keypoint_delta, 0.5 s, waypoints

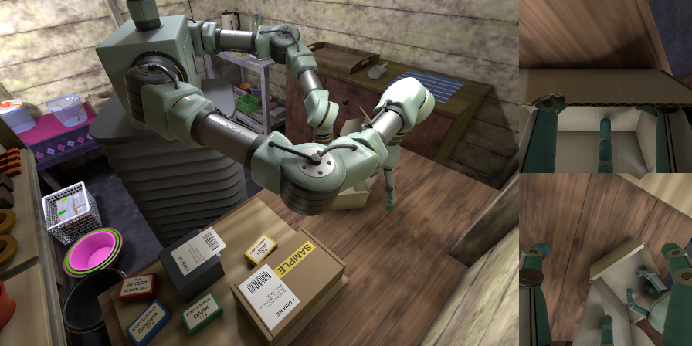R 243 483 460, -14 99 4, -49 -10 86, 142, tips 0 -91 142, 78 45 142, -76 49 142. L 187 595 619, 13 99 1, -55 7 83, 55, tips 0 36 146, 31 -18 146, -31 -18 147. Base. Camera 1435, -4 68 73, 100 6 0

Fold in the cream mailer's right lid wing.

R501500498500502502500500502t500500500i500500500m490496497 L499510501497500504504500496t500502502i505498502m499500500 B500500500
